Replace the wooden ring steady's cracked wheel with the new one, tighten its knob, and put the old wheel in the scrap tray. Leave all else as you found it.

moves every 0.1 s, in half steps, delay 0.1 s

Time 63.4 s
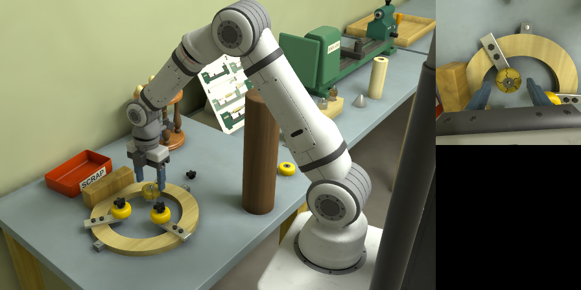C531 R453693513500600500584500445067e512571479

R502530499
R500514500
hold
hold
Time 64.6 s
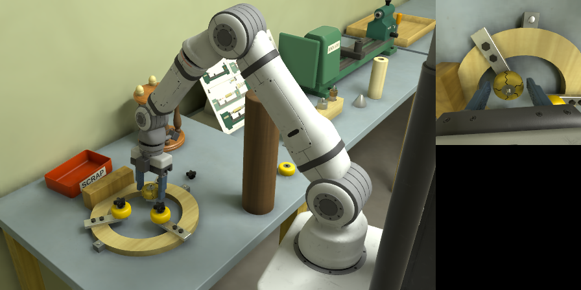C531 R453699512492599488583500445067e511574484

R500498500500500500460
R500500500500500500460
R500500500500500500460
R500500500500500500460
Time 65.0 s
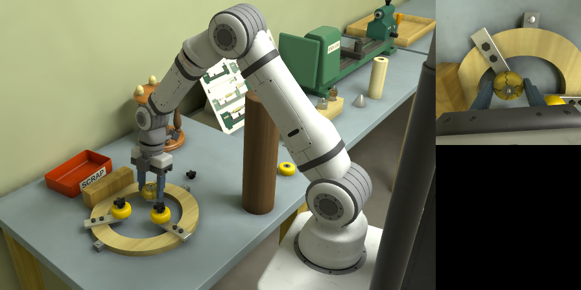C531 R453699512492599488583500445052e511574484

R500500500500500500490
R500500500500500500490
R500496500500500500490
R502480499
R500460500
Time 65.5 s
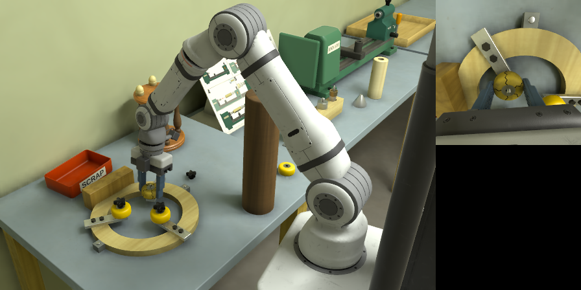C531 R453699512492599488583500445051e511574484

R500448500500502500500
R495448504500506500500
R474456513500518500500
R453466525500528500500
